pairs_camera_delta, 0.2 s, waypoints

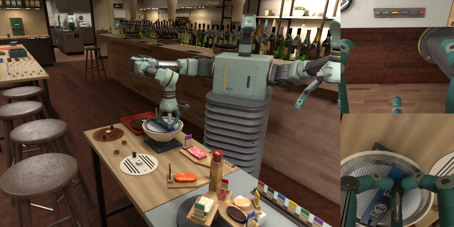R -5 63 1201, 1 93 38, -83 21 -51, 13, tips 0 -14 132, 13 7 131, -12 6 131. L 482 -11 756, 0 93 37, -89 -18 42, 142, tips 0 82 147, 71 -41 147, -71 -41 147. Base. Camera 1411, 0 -93 -37

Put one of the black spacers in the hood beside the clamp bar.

R: position x=+0 y=+5 z=+2 grip=-13 thumb thumb_x=+0 thumb_y=+2 thumb_z=-1 index index_x=-3 index_y=-2 index_z=-1 middle middle_x=+3 middle_y=-2 middle_z=-2 | L: position x=+0 y=+0 z=+0 | base forward=+0 left=+0 turn_left=+0.0
